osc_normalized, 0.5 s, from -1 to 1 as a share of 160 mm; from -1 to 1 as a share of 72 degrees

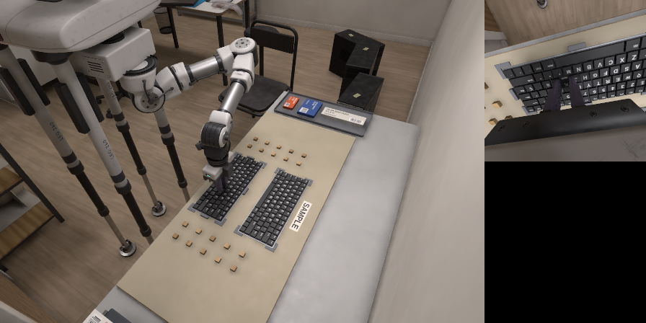R 548 -92 38, 0 0 -100, 11 99 0, 16. Base. Camera 921 -640 807, -33 62 -71, 91 42 -5

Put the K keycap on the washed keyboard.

[0.000, -0.003, -0.047, 0.000, 0.000, 0.000, 0.75, 0.000, 0.000, 0.000]
